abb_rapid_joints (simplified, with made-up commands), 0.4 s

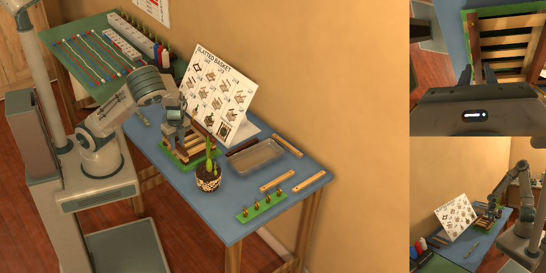R joints 55 40 71 142 -63 43 -41, 365 29 78, 0 0 -100, 96 29 0, 30. Torso joints 512. Base. Camera 54 -1263 1298, 24 71 -66, 94 -33 -2
MoveAbsJ [55.0,39.7,71.2,142.2,-63.0,43.0,-40.5], v10, fine, tool0;
g_MoveTo 30.0;
Set_torso [512.0];
Set_base [0.0,0.0,0.0];

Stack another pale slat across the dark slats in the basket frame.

MoveAbsJ [61.7,37.1,79.7,140.3,-54.3,46.9,-45.9], v100, fine, tool0;
